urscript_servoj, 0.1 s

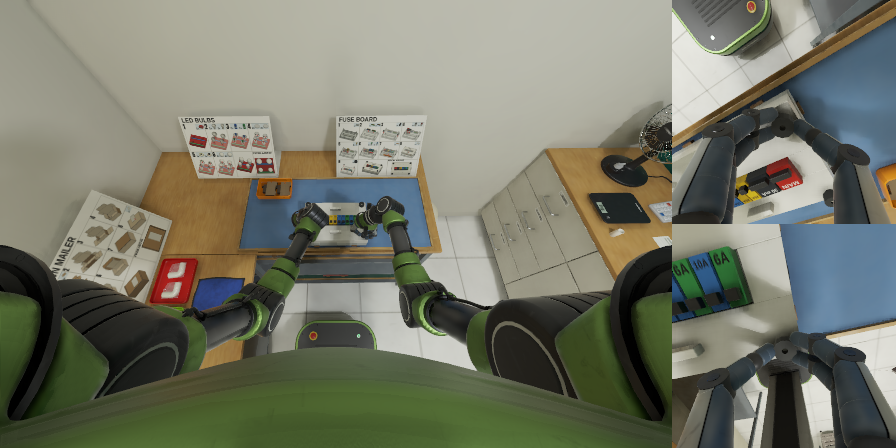R joints -5 10 68 40 -74 92, 522 -118 93, 0 -1 -100, -12 -99 1, 15, tips 0 -17 144, 12 15 146, -12 14 146. L joints -20 10 69 -40 -72 -94, 521 126 92, -1 -1 -100, 57 82 -2, 16, tips 0 17 145, 12 -15 146, -12 -16 146. Torso joints 841. Base. Head 0 63. Camera 97 0 1027, 45 0 -89, 0 -100 0
servoj([-0.0839, 0.1821, 1.1946, 0.6995, -1.2904, 1.6054]) # right
rq_move(225) # right
set_thumb([0.000, -0.017, 0.144]) # right
set_index([0.012, 0.015, 0.146]) # right
set_middle([-0.012, 0.014, 0.146]) # right
servoj([-0.3574, 0.1681, 1.2084, -0.6977, -1.2641, -1.6410]) # left
rq_move(223) # left
set_thumb([0.000, 0.017, 0.145]) # left
set_index([0.012, -0.015, 0.146]) # left
set_middle([-0.012, -0.016, 0.146]) # left
set_torso([0.841])
set_base([0.000, 0.000, 0.0000])
set_head([0.0006, 1.0984])

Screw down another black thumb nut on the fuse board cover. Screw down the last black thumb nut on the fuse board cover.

servoj([-0.1362, 0.0724, 1.3305, 0.5360, -0.8976, 2.2342]) # right
rq_move(254) # right
set_thumb([0.000, -0.013, 0.143]) # right
set_index([0.012, 0.011, 0.145]) # right
set_middle([-0.012, 0.011, 0.145]) # right
servoj([-0.3063, 0.0646, 1.3354, -0.5241, -0.8834, -2.2717]) # left
rq_move(254) # left
set_thumb([0.000, 0.014, 0.144]) # left
set_index([0.012, -0.012, 0.145]) # left
set_middle([-0.012, -0.014, 0.145]) # left
set_base([0.000, 0.000, -0.0004])
set_head([0.0017, 1.0975])
